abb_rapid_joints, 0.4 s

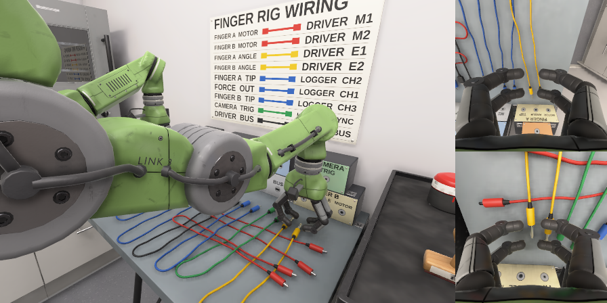R joints 4 7 53 38 139 121 40, 572 -233 16, 0 0 -100, -8 100 0, 25, tips 18 -18 130, 18 23 134, -18 17 130, -18 -17 130. L joints 3 -25 90 49 118 151 25, 474 216 131, 0 0 -100, 0 100 0, 20, tips 18 18 131, 18 -18 131, -18 -18 131, -18 18 131. Torso joints 718. Base. Camera 86 -402 370, 73 61 -32, 65 -76 1
T_ROB_R: MoveAbsJ [4.2,6.5,53.3,37.8,138.9,120.6,39.8], vmax, fine, tool0;
T_ROB_R: g_MoveTo 24.6;
T_ROB_R: Set_thumb [18.5,-17.9,130.3];
T_ROB_R: Set_index [18.4,22.7,134.3];
T_ROB_R: Set_middle [-18.4,17.4,130.2];
T_ROB_R: Set_ring [-18.4,-17.4,130.5];
T_ROB_L: MoveAbsJ [2.9,-24.9,89.8,49.2,117.9,150.6,24.9], vmax, fine, tool0;
T_ROB_L: g_MoveTo 20.4;
T_ROB_L: Set_thumb [18.4,18.4,130.9];
T_ROB_L: Set_index [18.4,-18.1,130.7];
T_ROB_L: Set_middle [-18.4,-18.1,130.7];
T_ROB_L: Set_ring [-18.4,18.1,130.7];
Set_torso [718.1];
Set_base [0.0,0.0,0.0];

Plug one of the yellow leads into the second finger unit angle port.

T_ROB_R: MoveAbsJ [4.9,-6.9,62.7,44.7,135.6,125.5,33.3], vmax, fine, tool0;
T_ROB_R: g_MoveTo 20.6;
T_ROB_R: Set_thumb [18.5,-18.2,130.3];
T_ROB_R: Set_index [18.4,19.4,132.0];
T_ROB_R: Set_middle [-18.4,17.2,130.0];
T_ROB_R: Set_ring [-18.4,-17.3,130.2];
T_ROB_L: MoveAbsJ [2.9,-24.7,89.6,49.2,118.0,150.5,25.0], vmax, fine, tool0;
T_ROB_L: g_MoveTo 20.5;
T_ROB_L: Set_thumb [18.4,18.3,131.0];
T_ROB_L: Set_index [18.4,-17.6,130.6];
T_ROB_L: Set_middle [-18.4,-17.6,130.6];
T_ROB_L: Set_ring [-18.4,17.6,130.6];
